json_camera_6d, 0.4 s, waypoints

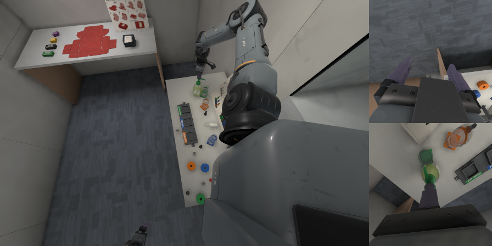R 113 -352 939, 0 41 91, -34 86 -38, 0. L -193 548 585, 0 41 91, 18 -90 40, 94. Base. Head -80 66. Camera 923, 0 -41 -91
{"right": {"position": [0.113, -0.352, 0.939], "rotation": [0.941, 0.308, -0.138, -0.337, 0.860, -0.384], "gripper": 0.000}, "left": {"position": [-0.193, 0.548, 0.585], "rotation": [-0.984, -0.161, 0.071, 0.176, -0.900, 0.399], "gripper": 0.094}, "base": [0.000, 0.000, 0.000], "head": [-1.394, 1.153]}

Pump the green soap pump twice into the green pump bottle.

{"right": {"position": [0.113, -0.342, 0.954], "rotation": [0.942, 0.306, -0.138, -0.336, 0.861, -0.381], "gripper": 0.002}, "left": {"position": [-0.193, 0.549, 0.584], "rotation": [-0.984, -0.160, 0.071, 0.176, -0.899, 0.400], "gripper": 0.094}, "base": [0.000, 0.000, 0.000], "head": [-1.392, 1.153]}
